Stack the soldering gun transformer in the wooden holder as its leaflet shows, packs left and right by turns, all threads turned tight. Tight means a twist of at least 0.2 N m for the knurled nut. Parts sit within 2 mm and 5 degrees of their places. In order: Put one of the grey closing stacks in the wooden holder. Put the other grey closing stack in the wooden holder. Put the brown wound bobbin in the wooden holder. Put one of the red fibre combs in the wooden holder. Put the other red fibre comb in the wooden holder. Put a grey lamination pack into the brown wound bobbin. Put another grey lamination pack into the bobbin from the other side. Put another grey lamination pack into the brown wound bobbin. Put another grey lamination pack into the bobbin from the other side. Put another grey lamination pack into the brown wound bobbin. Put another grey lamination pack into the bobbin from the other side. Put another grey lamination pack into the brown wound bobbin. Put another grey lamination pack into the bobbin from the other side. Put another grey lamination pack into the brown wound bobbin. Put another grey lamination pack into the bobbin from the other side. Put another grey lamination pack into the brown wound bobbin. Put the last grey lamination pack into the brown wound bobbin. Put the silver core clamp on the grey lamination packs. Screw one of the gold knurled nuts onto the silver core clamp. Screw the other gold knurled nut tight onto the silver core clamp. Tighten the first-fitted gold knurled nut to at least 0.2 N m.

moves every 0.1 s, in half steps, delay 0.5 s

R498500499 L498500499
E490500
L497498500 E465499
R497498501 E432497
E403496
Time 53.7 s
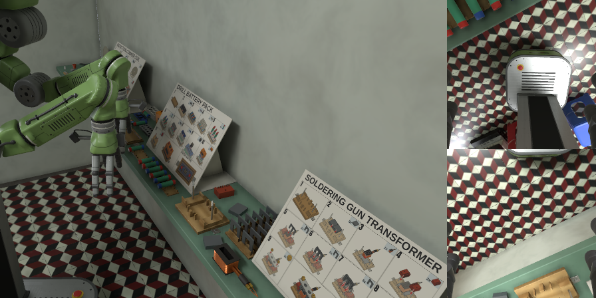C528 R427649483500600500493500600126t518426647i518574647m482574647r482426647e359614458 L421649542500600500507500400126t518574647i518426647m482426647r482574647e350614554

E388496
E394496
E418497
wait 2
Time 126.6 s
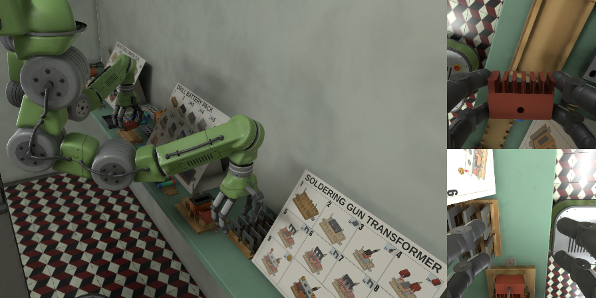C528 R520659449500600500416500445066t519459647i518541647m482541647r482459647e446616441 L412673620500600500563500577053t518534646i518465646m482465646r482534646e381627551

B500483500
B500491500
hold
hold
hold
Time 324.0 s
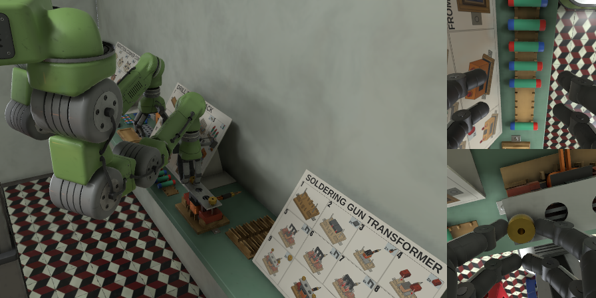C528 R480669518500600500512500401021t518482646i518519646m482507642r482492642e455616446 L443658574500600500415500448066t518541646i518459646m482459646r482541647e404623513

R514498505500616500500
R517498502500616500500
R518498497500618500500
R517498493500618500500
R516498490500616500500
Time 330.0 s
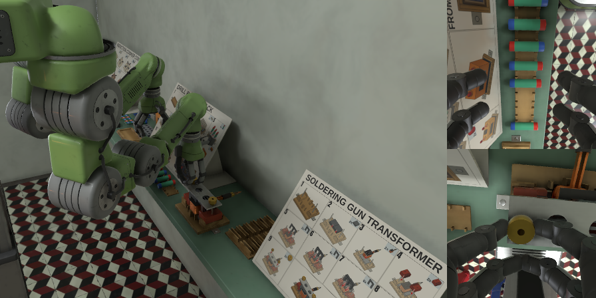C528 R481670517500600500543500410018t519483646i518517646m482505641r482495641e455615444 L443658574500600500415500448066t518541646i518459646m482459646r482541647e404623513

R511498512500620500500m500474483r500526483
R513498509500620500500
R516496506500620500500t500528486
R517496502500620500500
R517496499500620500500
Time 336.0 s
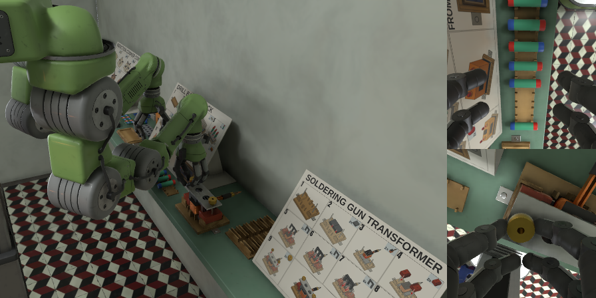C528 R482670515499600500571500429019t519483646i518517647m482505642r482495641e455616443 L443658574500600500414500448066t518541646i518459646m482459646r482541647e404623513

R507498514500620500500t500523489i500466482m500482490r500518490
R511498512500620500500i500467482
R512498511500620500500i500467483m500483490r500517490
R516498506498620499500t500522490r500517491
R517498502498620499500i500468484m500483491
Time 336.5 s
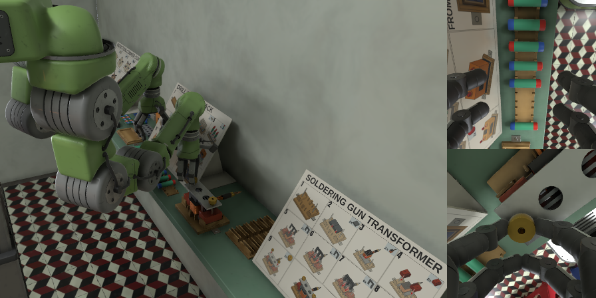C528 R481670520499600500467500406018t518483646i518518647m482505642r482495642e456620448 L443658574500600500414500448066t518541646i518459646m482459646r482541647e404623513

R517498499500620500500
R518498495500620500500
R516498490500620500500i500469484m500484491r500516491
R513498488500620500500
R512498484500620500500
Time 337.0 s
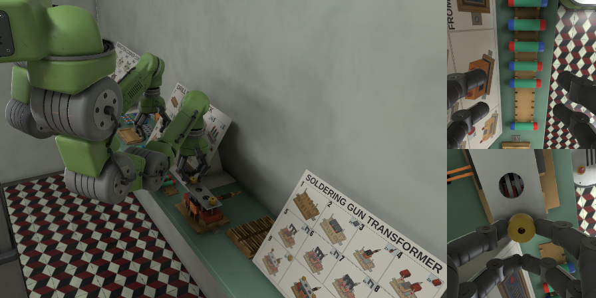C528 R484670523500600500401500490018t518483646i518518647m482505642r482495642e458622452 L443658574500600500415500448066t518541646i518459646m482459646r482541647e404623513

R507498483500618500500
R504498480498618499500
R502498480500620500500
R496498480500620500500
R493498481500620500500
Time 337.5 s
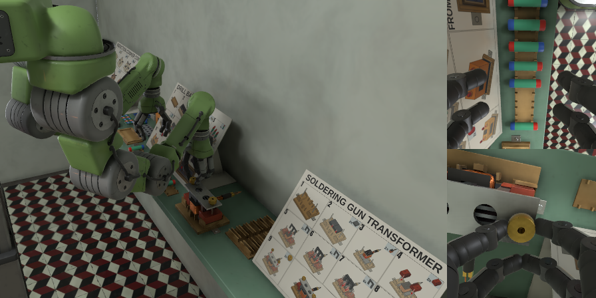C528 R489670521499600500448499585019t518483646i518518647m482505642r482495642e460626451 L443658574500600500414500448066t518541646i518459646m482459646r482541647e404623513

R490498484499620502500t500521491r500515492
R488498487499612502500t500516493i500476489m500488494r500512494
R492498491500570500500t500506498i500492497m500496498r500504498
R497498495500526500500t500499500i500501500m500501500r500499500
Rm500501500r500499500
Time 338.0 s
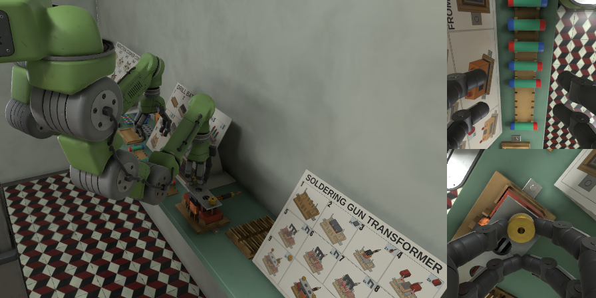C528 R488670516500600500553500585019t518483646i518517647m482505642r482495642e459631448 L443658574500600500415500448066t518541646i518459646m482459646r482541647e404623513

Rt500499500i500502500m500501500r500499500
Rt500499500i500502500m500502500r500498500
Rt500496500i500505500m500507501r500493501
Rt500495499i500503499m500511502r500489502
Rt500497499m500511503r500489503
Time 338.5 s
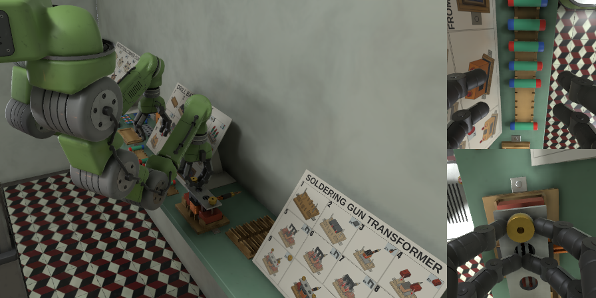C528 R487670514499600500589501545023t518480647i518519647m482507643r482493642e458632447 L443658574500600500415500448066t518541646i518459646m482459646r482541647e404623513

Rt500501500m500509503r500492503
R503498500500468500500r500495502
R509498505501420498500t500501500m500503501r500497501
R512498511503390500500i500500501
R509498514500382500500m500501500
R505498515500380500500m500501500r500499500
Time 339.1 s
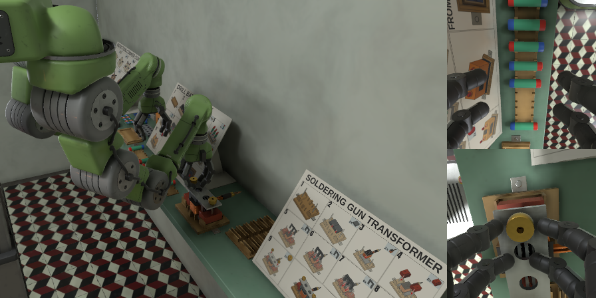C528 R487670514499600500589501545031t518475646i518523646m482518645r482482645e458632447 L443658574500600500415500448066t518541646i518459646m482459646r482541647e404623513

R501498517500380500500
R497498516503382500500
R494498513503380500500
R491498511500380500500
R485498511500382500500
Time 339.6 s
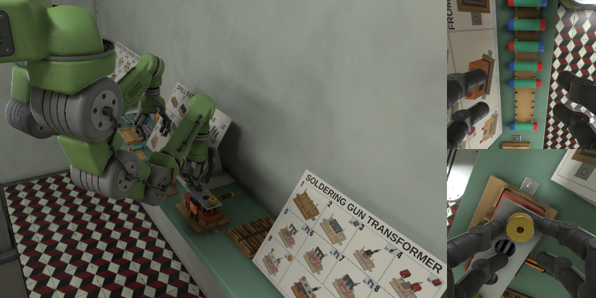C528 R489670517500600500527500596030t518477646i518523647m482522646r482478646e460629450 L443658574500600500415500448066t518541646i518459646m482459646r482541647e404623513

R482498508501382498500
R482498503503380500500
R483498498502380501500
R483498495500380500500
R481500491500380500500
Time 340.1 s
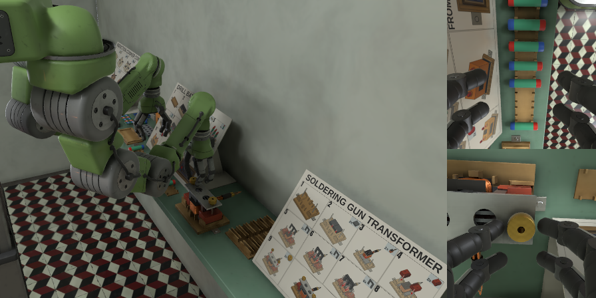C528 R488670522499600500425500566030t518477646i518523647m482523646r482477646e460625452 L443658574500600500415500448066t518541646i518459646m482459646r482541647e404623513

R482498487501380498500
R486498485501382498500
R489498482500382500500
R493498481500380500500
R497498479502380501500
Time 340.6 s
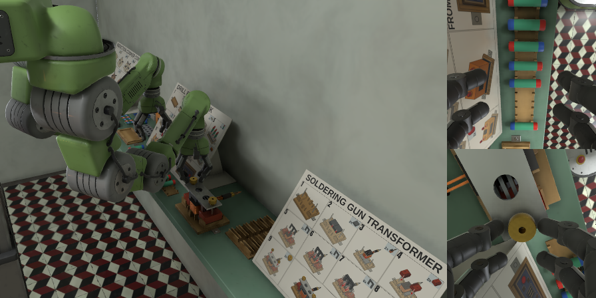C528 R483670523499600500408499461030t518477646i518523647m482523646r482477646e457623451 L443658574500600500415500448066t518541646i518459646m482459646r482541647e404623513

R503500479500380500500
R507500480500380500500
R509498481500380500500
R512498484500382500500i500499499
R513498488500382500500t500504500i500494499m500495500r500504500
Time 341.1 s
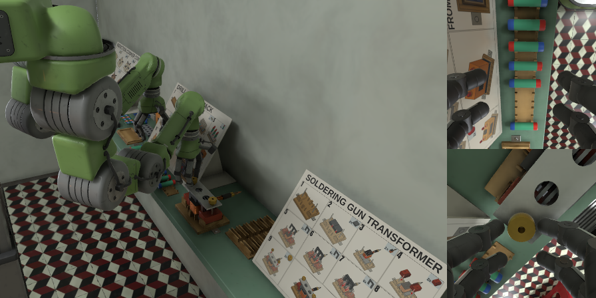C528 R480670519500600500495500400030t518477646i518523647m482523646r482477646e455621446 L443658574500600500415500448066t518541646i518459646m482459646r482541647e404623513

R515498492502380501500i500495500
R514500493502410501500t500504500i500496500m500495500r500504500
R505500497501460498500t500504500i500501500m500495500r500504500
R496498499501522498500t500499500m500496500r500504500
R487498499500578500500t500499500r500504500
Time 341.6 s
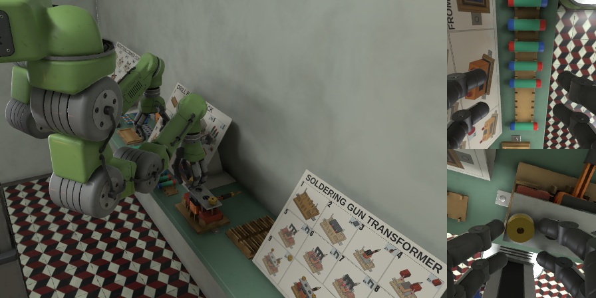C528 R483670514500600500588500452029t518477646i518522646m482523646r482477646e455617443 L443658574500600500415500448066t518541646i518459646m482459646r482541647e404623513

R483498504500610500500t500509497i500487496m500490496r500510496
R483498507500620500500t500523490i500469485m500473485r500526486
R486500509499620502500t500532483i500456473m500461473r500538474
R488500514499620502500t500532482i500456472r500531478
R492498515500620500500i500457473m500470479r500530480
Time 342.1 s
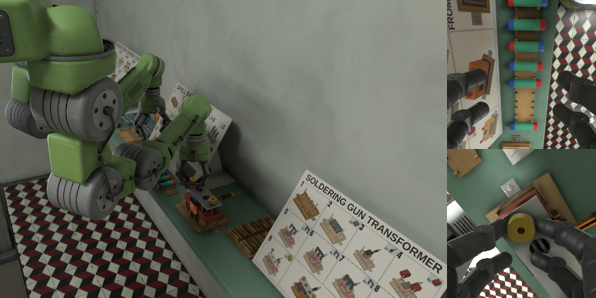C528 R484670514500600500599500485025t518480647i518521647m482515647r482484646e455616442 L443658574500600500415500448066t518541646i518459646m482459646r482541647e404623513

R497498516500620500500t500530483i500458474m500471480r500529481
R500498516500620500500t500529484i500458475m500472481r500528482
R504498514500620500500i500459475
R508498512500620500500t501529485m500472482
R511498512500620500500m500473482r500527483
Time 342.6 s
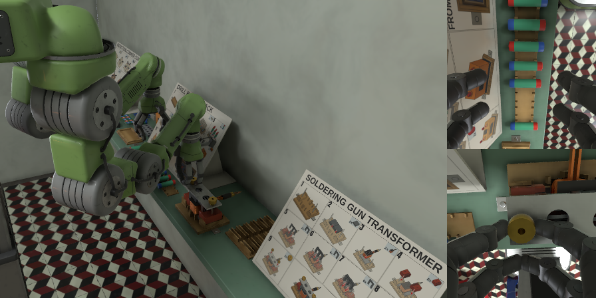C528 R480670517499600500530500405018t518484646i518518646m482504641r482495641e455620446 L443658574500600500415500448066t518541646i518459646m482459646r482541647e404623513

R513498509500620500500t500528485i500459476
R516498503500620500500
R517498502500620500500t500528486i500460477m500474483r500526484
R518498497500618500500
R517498493500618500500
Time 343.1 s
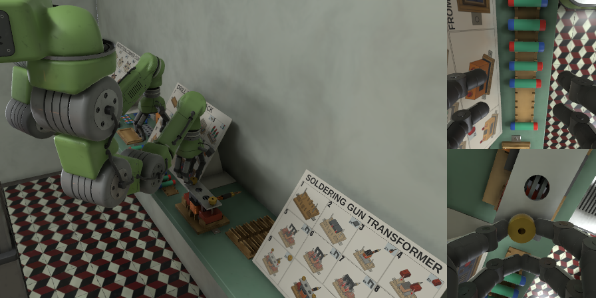C528 R482670522499600500427500431018t518484646i518518646m482504642r482495641e457623451 L443658574500600500414500448066t518541646i518459646m482459646r482541647e404623513

R515498489500620500500
R513498485500620500500t500527486i500461478m500475484r500525484
R510498482500620500500
R506498481500620500500i500462479r500524485
R503498481500620500500t499527487
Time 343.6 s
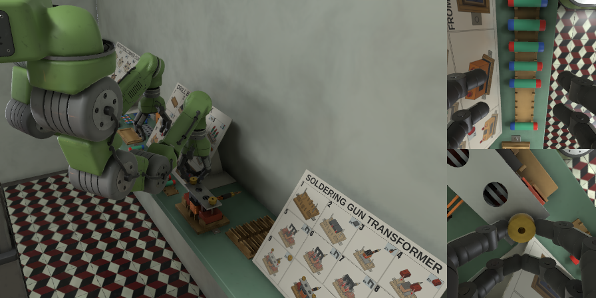C528 R486670522499600500406499535018t519483646i518518646m482504642r482495642e459625452 L443658574500600500414500448066t518541646i518459646m482459646r482541647e404623513

R499498480499620502500i500463479
R496498480500620500500
R492500482500620500500t500526487m500476485
R488498484500620500500t501525488i500465482m500477487r500522487
R489498488500590500500t500513495i500482493m500489494r500511494
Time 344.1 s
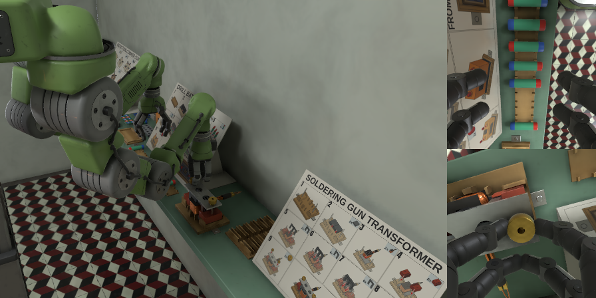C528 R489670519500600500491500600018t519483646i518517646m482504642r482494642e460629450 L443658574500600500415500448066t518541646i518459646m482459646r482541647e404623513

R495500493500542500500t500499500i500499500m500499500r500501500
Ri500501500m500501500r500499500
Rt500499500i500501500m500501500r500499500
Rt500499499i500502499m500501499r500499499
Rt500498500i500503500m500502500r500498500
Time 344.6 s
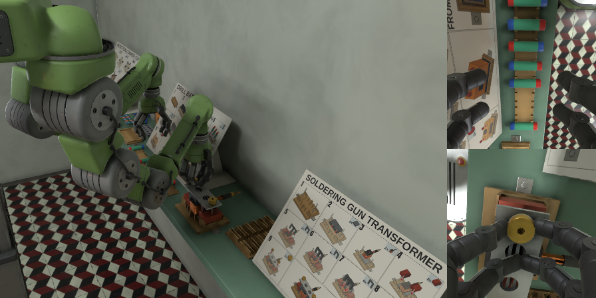C528 R487670515500600501584500554018t518483646i518517646m482504642r482494642e458633447 L443658574500600500415500448066t518541646i518459646m482459646r482541647e404623513

Rt500496500i500504500m500503500r500497500
Rt500497500i500502500
R503498500500470500500t500499500m500509502r500492502
R509498505500422500500m500511503r500490503
R511498509500392500500m500510503r500491503
R511498512500384500500m500507502r500494502
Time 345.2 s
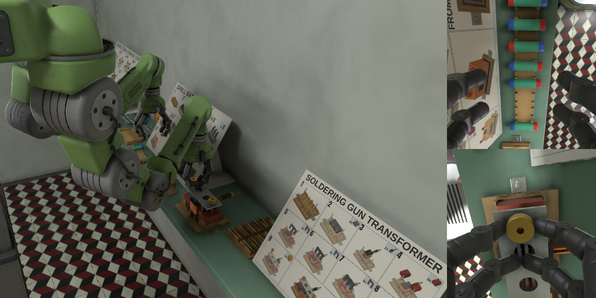C528 R487670514500600501589500545026t518479646i518521646m482508643r482491642e458633447 L443658574500600500415500448066t518541646i518459646m482459646r482541647e404623513

R507498514501384498500t501500500i500501500m500504501r500496501
R502498515501384498500i500501501m500503501r500497501
R497498516500382500500
R492496515502382501500
R489498512502384501500
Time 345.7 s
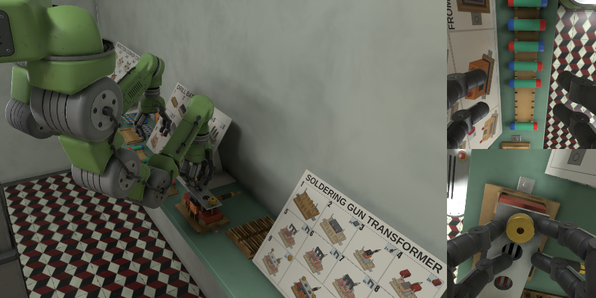C528 R489670516499600500549500587029t518477646i518522646m482519646r482481645e460630449 L443658574500600500415500448066t518541646i518459646m482459646r482541647e404623513

R488498511501384498500
R485498508501384498500
R482498503500384500500
R482498500500382500500
R481498497502382501500
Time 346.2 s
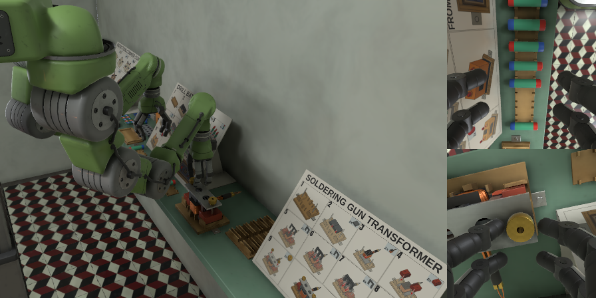C528 R489670521499600500444500583030t519477646i518523647m482523647r482477646e460626452 L443658574500600500415500448066t518541646i518459646m482459646r482541647e404623513

R480498493502384501500
R484498488501384498500
R486500485501384498500
R488498484500382500500
R492498482500382500500
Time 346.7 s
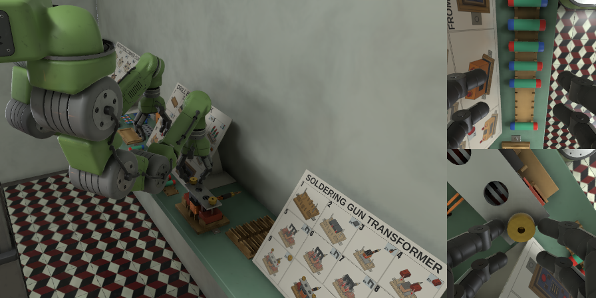C528 R484670523500600500401500488030t519477646i518523647m482523647r482477646e458624452 L443658574500600500415500448066t518541646i518459646m482459646r482541647e404623513

R496498480500384500500
R500500479500384500500
R503500479502382501500
R507498480502382501500
R512498484500384500500i500499500m500499500
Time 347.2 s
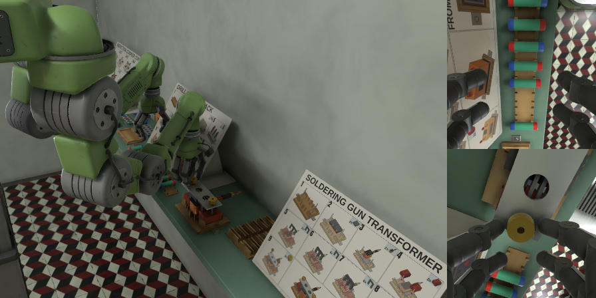C528 R480670520500600500465500406030t519477646i518523647m482523647r482477646e455622448 L443658574500600500415500448066t518541646i518459646m482459646r482541647e404623513

R515498486501384498500t500504500i500494500m500495500r500505500
R515500489500384500500
R512498492500414500500t500504500i500494500m500495500r500505500
R507498495500460500500t500499501i500499500m500495500r500505500
R496498499500518500500t500506498i500489496m500490497r500509497e498490499
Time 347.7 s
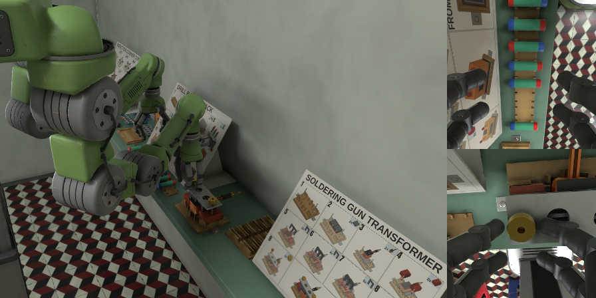C528 R481670515499600500567501426030t519477646i518523647m482523647r482477646e455620443 L443658574500600500415500448066t518541646i518459646m482459646r482541647e404623513

R487500502500572500500t500520491i500472486m500473486r500526487
R483500504500602500500t500531483i500458473m500462474r500538475
R483498507500610500500t500532482i500455470m500468476r500533477
R488498511500612500500m500469479
R491496513500612500500t500532483m500469479
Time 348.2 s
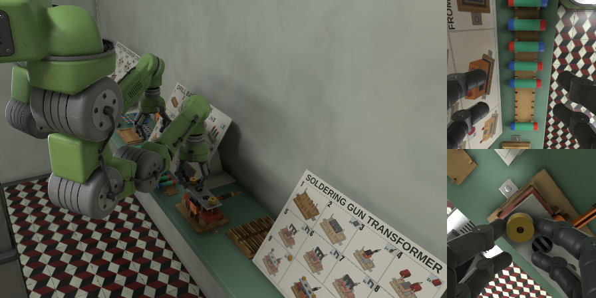C528 R484670514499600500599501486023t519479647i518519647m482516647r482484646e456616443 L443658574500600500415500448066t518541646i518459646m482459646r482541647e404623513

R494496513500610500500i500455470m500469478
R497498516500610500500
R501498514500612500500
R504496514501610498500t499530483i500455471m500470479r500530479
R508498512500610500500t499530484i500456472m500471480r500530480
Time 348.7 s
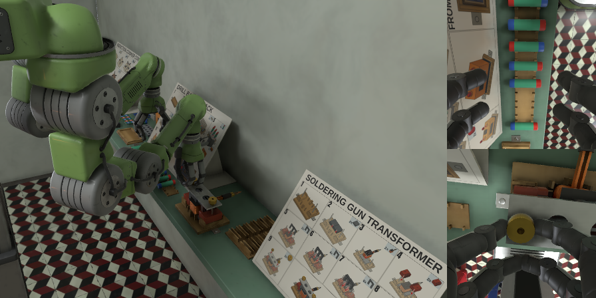C528 R481671516499600500546500411018t519483645i518517646m482504641r482495641e455620445 L443658574500600500415500448066t518541646i518459646m482459646r482541647e404623513

R511498512500612500500
R513498509500612500500t500531483i500455471m500470479r500531479
R514498505500610500500i500454470m500469478r500531478
R511498502500582500500
R506498500500536500500
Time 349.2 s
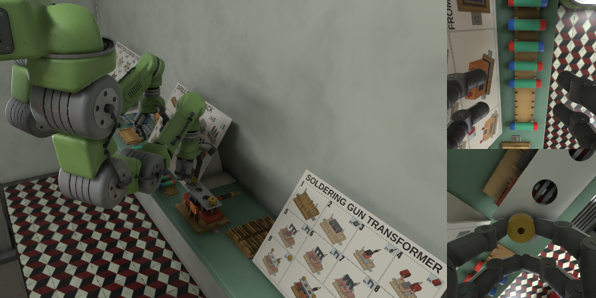C528 R481671521500600500448500415018t518483645i518517646m482504641r482495641e456622449 L443658574500600500415500448066t518541646i518459646m482459646r482541647e404623513

R501496498500508500500
hold
R498498499
R501498498500508500500
R503498500500524500500
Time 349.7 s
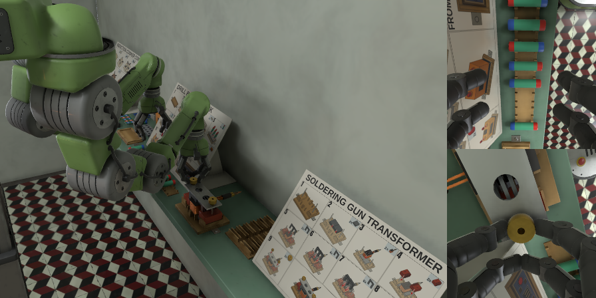C528 R484671523499600500401499487018t518483645i518517646m482504641r482495642e458623452 L443658574500600500415500448066t518541646i518459646m482459646r482541647e404623513

R504498498498534499500
R505496497500538500500
R504496498501538498500
R505498497500538500500
R505498497500538500500
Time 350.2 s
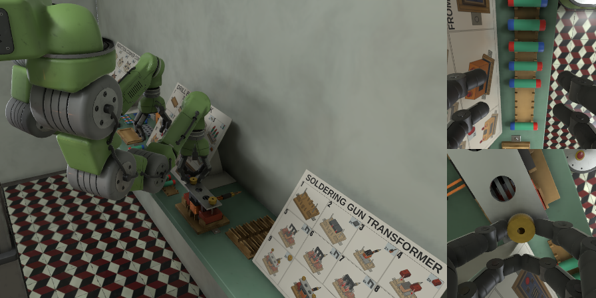C528 R484671523499600500400499493018t518483645i518517646m482504641r482495642e458624452 L443658574500600500415500448066t518541646i518459646m482459646r482541647e404623513

R505498497500538500500
R505496497500538500500
R505496497500538500500
R504498495500536500500
R505498494500536500500
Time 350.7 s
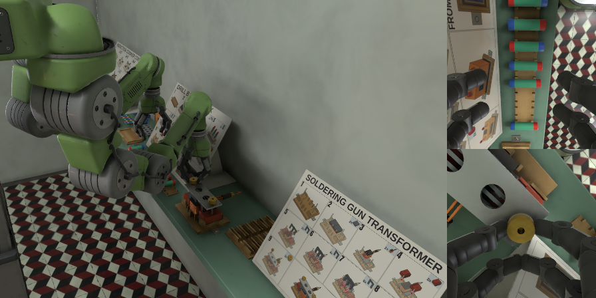C528 R486671523499600500404499528018t518483645i518517646m482504641r482495642e459624452 L443658574500600500415500448066t518541646i518459646m482459646r482541647e404623513

R505496494500538500500
R505496494500538500500
R504498493500538500500
R504496493500538500500
R502496494500538500500t501532482i499455470
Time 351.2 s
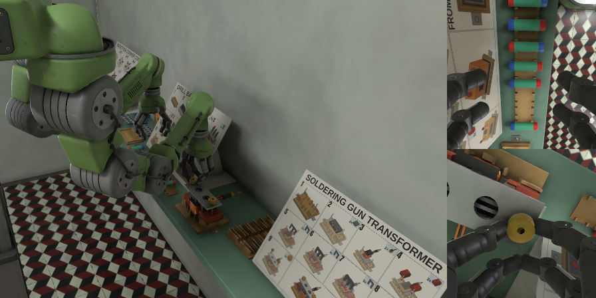C528 R487671522499600500419499559018t518483645i518517646m482504641r482495642e460625452 L443658574500600500415500448066t518541646i518459646m482459646r482541647e404623513

R502498494500538500500i499454470
R504498493500538500500i499455470
R501496493500538500500i499455470
R501496493498538499500i498454470
R501498493500538500500i498454470
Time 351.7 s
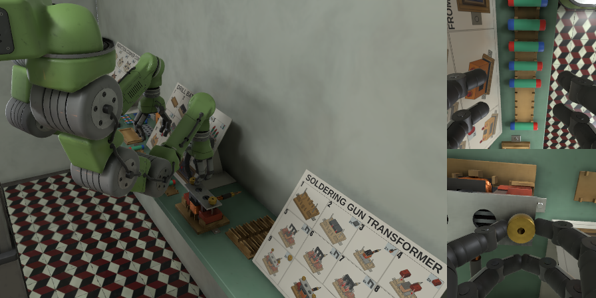C528 R488671521499600500445499584018t518483645i518517646m482504641r482495642e460626451 L443658574500600500415500448066t518541646i518459646m482459646r482541647e404623513

R501498493500538500500i498454470
R499496492500540500500i498455470
R502496491500540500500i498455470
R505498491500540500500i498455470
R505498491500540500500i498455470
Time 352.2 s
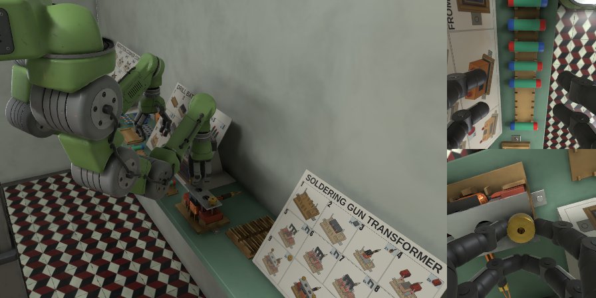C528 R489671519500600500477500597018t518483645i518517646m482504641r482495642e460628450 L443658574500600500415500448066t518541646i518459646m482459646r482541647e404623513

R502498491500538500500i498455470
R499498492500538500500i498455470
R499498492500540500500i498455470
R499498492500540500500i498455470
R499498492500540500500i498455470
